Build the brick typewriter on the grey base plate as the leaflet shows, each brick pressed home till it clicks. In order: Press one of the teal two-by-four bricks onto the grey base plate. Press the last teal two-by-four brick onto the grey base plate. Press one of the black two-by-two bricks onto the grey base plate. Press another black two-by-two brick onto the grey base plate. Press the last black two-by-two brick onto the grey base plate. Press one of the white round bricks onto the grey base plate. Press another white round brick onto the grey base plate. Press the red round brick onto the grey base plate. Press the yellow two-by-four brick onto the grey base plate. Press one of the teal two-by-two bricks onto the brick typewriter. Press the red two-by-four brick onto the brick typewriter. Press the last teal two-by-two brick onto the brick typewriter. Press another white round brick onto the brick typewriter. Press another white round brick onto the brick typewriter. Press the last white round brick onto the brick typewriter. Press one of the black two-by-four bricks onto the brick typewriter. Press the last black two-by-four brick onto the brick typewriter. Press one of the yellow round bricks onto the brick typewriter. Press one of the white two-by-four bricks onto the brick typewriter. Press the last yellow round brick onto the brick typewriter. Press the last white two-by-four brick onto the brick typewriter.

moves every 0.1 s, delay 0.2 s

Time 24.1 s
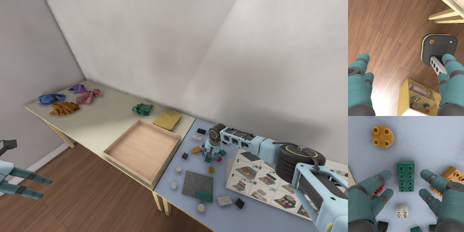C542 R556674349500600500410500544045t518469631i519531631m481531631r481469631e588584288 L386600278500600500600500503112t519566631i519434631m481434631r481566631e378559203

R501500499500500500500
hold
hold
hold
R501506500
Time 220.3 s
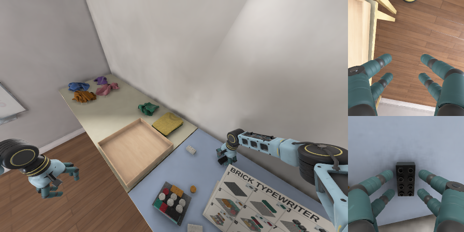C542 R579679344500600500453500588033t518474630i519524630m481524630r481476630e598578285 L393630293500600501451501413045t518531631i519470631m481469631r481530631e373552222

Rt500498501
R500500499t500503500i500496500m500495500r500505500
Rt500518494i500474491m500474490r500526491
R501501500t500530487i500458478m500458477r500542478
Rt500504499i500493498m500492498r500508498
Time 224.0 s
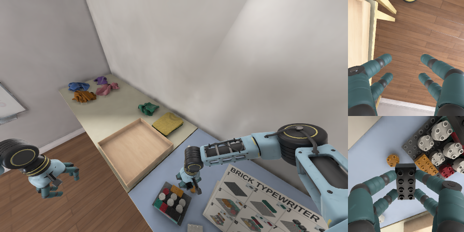C542 R514659303498600500407498463025t519479629i519520630m481520630r481480630e583570296 L393630293500600501451501413045t518531631i519470631m481469631r481530631e373552222

R459495472501474500500
R459495471501475501500e459500508
R459495472501475501500e459500506
R461497473500476501500
R465503476500478501500
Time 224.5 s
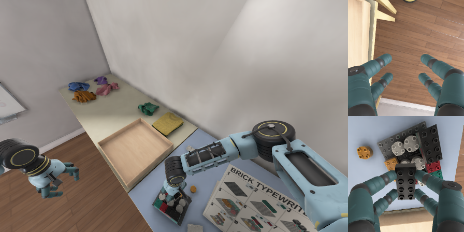C542 R495657290498600500429498430025t519479629i519520630m481520630r481480630e567570300 L393630293500600501451501413045t518531631i519470631m481469631r481530631e373552222

R472509480500480501500
R481513486500484501500
R490513492501489501500
R497509496
R500504498500497501500
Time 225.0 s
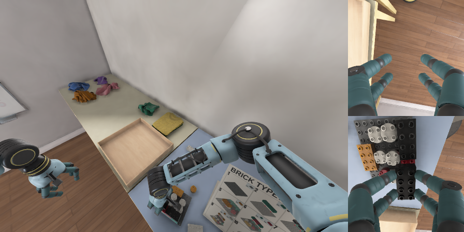C542 R486661284497600500448498415025t519479629i519520630m481520630r481480630e556573299 L394630293500600501451501413045t518531631i519470631m481469631r481530631e373552222

hold
hold
hold
hold
R500504498501500499500
R500509497501500498500
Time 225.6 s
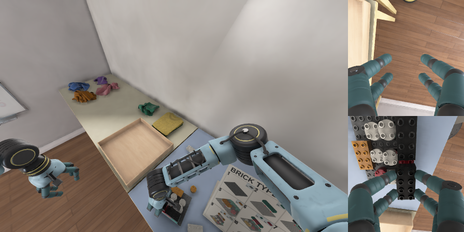C542 R485661284497600499449498414025t519479629i519520630m481520630r481480630e555574299 L394630293500600501451501413045t518531631i519470631m481469631r481530631e373552222

R500513497
R501514498
R502511498
R502508498
R502506498
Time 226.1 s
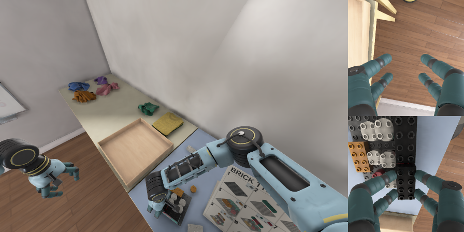C542 R485666283498600500449499414025t519479629i519520630m481520630r481480630e553577298 L394630293500600501451501413045t518531631i519470631m481469631r481530631e373552222

R502505499
R501503499
hold
hold
R501505499
R501509499
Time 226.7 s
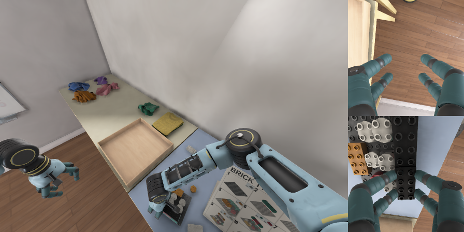C542 R485668283498600500449499414025t519479629i519520630m481520630r481480630e553578298 L393630293500600501451501413045t518531631i519470631m481469631r481530631e373552222

R501512499
R501514499
R501512499t500529485r500543472
hold
hold
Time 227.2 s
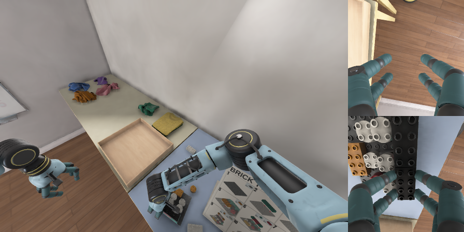C542 R485669284498600500449499414024t519479629i519520630m481520630r481480630e552579298 L393630293500600501451501413045t518531631i519470631m481469631r481530631e373552223

hold
R501506500t500516495i500476490m500476490r500525490
R501500500t500500501i500501500m500501500r500501500
R501498500t500498500i500502500m500502500r500498500
R501496499t500499500i500501500m500501500r500499500 L501499500
R502490499t500498500i500501500m500501500r500498500
R504483501t500496500i500504500m500504500r500495500
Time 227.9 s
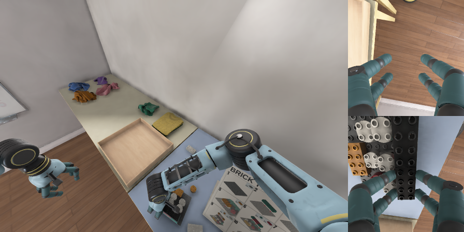C542 R485668284498600500449499414029t519477630i519523630m481523630r481477630e553578298 L393630293501600501451501413045t518531631i519470631m481469631r481530631e373552222

R513481509t500492500i500508500m500508500r500492500
R523483519t500494501i500507501e521482506
R535485532t500496501i500505501m500505501 Le499504501
R543485540500501499500r500498501
R549484544500504499500
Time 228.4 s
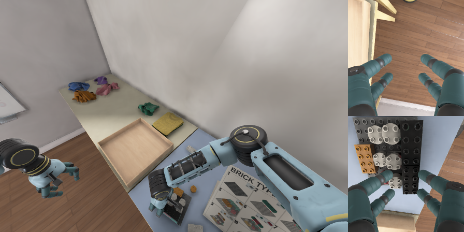C542 R490663287498600500449499414043t519470630i519529630m481529630r481470630e560573300 L394630293501600501451501413045t518531631i519470631m481469631r481530631e373552222

R551483546500507499500
R553484547500510500500
R554485548500512499500
R555489548500513499500
R555493548500514499500e533490489
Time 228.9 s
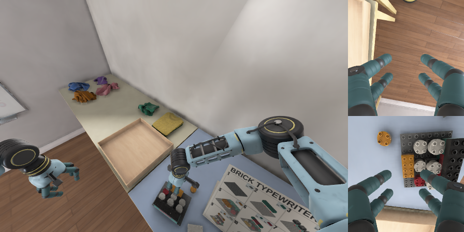C542 R511656307499600500441499419045t519469631i519530631m481531631r481469631e579565298 L393630293501600501451501413045t518531631i519470631m481469631r481530631e373553221

R555497547500514499500e528493489
R556501546500513499500e526495488
R560504541501513499500e525499487
R564508534501513500500e525501486
R567513522501514500500
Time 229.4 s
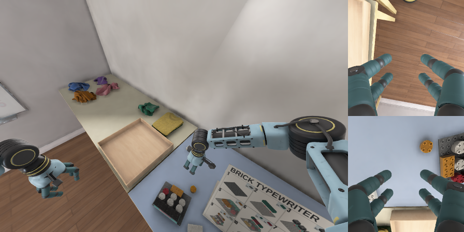C542 R534655327499600500427499432045t519469631i519530631m481531631r481469631e592562293 L393630293501600501451501413045t518531631i519470631m481469631r481530631e373553221

R570516511500514499500
R570519499500513499500
R570521491500513499500
R569522486501513499500
R568523484501513499500e527503472
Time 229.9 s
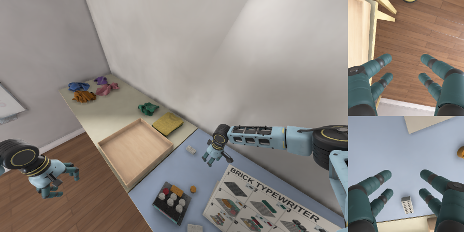C542 R561661332500600500415499447045t519469631i519530631m481531631r481469631e604564284 L393630293501600501451501413045t518531631i519470631m481469631r481530631e373553221

R568523483500513499500e523503474
R566522483500513500500e519503477
R561520485500512500500
R553517486500510499500
R541513489500508499500
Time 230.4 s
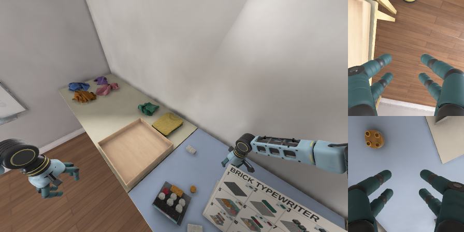C542 R586669326500600500408500461045t519469631i519530631m481531631r481469631e614565273 L393629293500600501451501413045t518531631i519470631m481469631r481530631e373553221

R529509492500506499500
R517505495
hold
hold
hold
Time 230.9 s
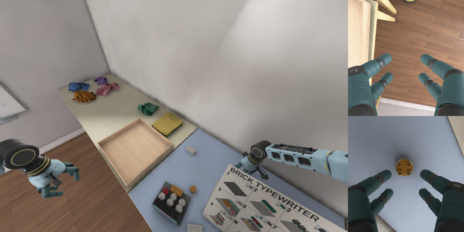C542 R600674323500600500404500471045t519469631i519530631m481531631r481469631e616567269 L393630293500600501451501413045t518531631i519470631m481469631r481530631e373553222

hold
hold
hold
R499500500
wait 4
R499506498
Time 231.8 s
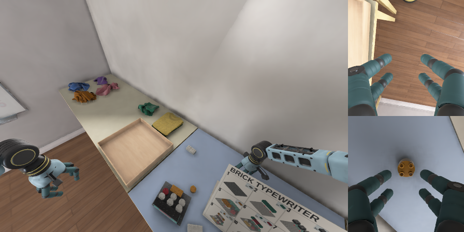C542 R600674323501600500404501471045t519469631i519530631m481531631r481469631e616567270 L393630293500600501451501413045t518531631i519470631m481469631r481530631e373553222

R499511498501501501500t500504500i500497500m500496500r500504500
R499514498t500507499i500489498m500489498r500512498
R500512499t500503500i500497500m500497500r500504500
R500508499t500508498i500486497m500486496r500514496
R500504499t500499501i500503501m500502501r500497501
Rt500498501i500503501
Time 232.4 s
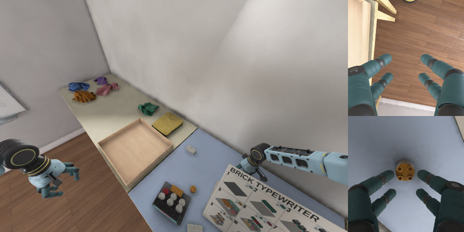C542 R599679323500600500404500472034t519474630i519525630m481525631r481476631e615569271 L393630293500600501451501413045t518531631i519470631m481469631r481530631e373553222

Rt500498501i500503501m500499501r500501501
Rt500511497i500482495m500483495r500518495
Rt500525491i500463483m500464483r500536483
R500500499t500504501i500496501m500499501r500501501
Rt500509498i500487496m500495499r500505499
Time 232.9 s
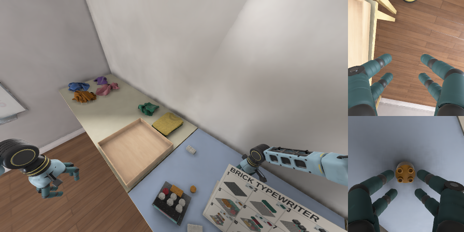C542 R599679323500600500404500471027t519477630i519521630m481516629r481484629e615569271 L393630293500600501451501413045t518531631i519470631m481469631r481530631e373553222

Rt500520492i500471486m500485492r500515492
Rt500528486i500460475m500470480r500530479
Rt500529485i500457471m500471478r500529478
Rt500531484i500454469m500470477r500530477
Ri500454468
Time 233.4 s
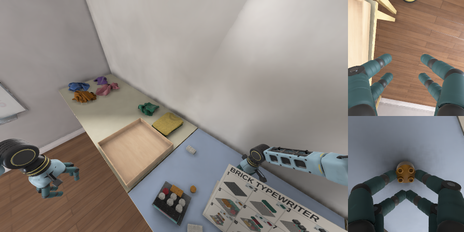C542 R599679323500600500404500471025t519480630i519520631m481505626r481495626e615569271 L393630293500600501451501413045t518531631i519470631m481469631r481530631e373553222

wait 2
R500493500
R499486500
R492480502500502500500
R481478505500505500500
R467477510500508500500
